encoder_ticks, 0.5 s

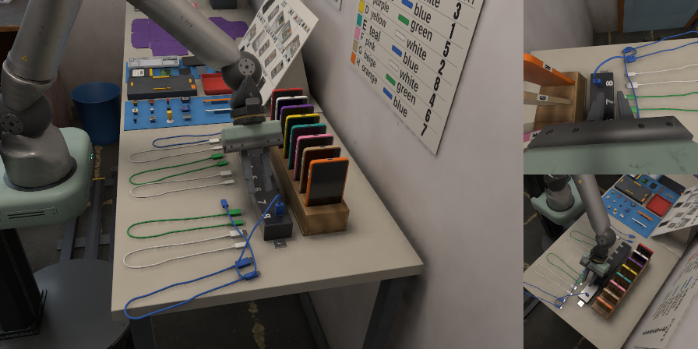R joints 16 23 -7 104 -44 44 -85, 509 -318 80, 6 -59 -81, -100 -5 -4, 23. Torso joints 361. Base. Camera 338 -1004 621, 20 79 -59, 97 -22 4
2235,2311,1966,3230,1547,2544,1087,23,361,0,0,2048

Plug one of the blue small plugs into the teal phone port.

2493,2294,2112,3147,1986,2720,643,23,361,0,0,2048
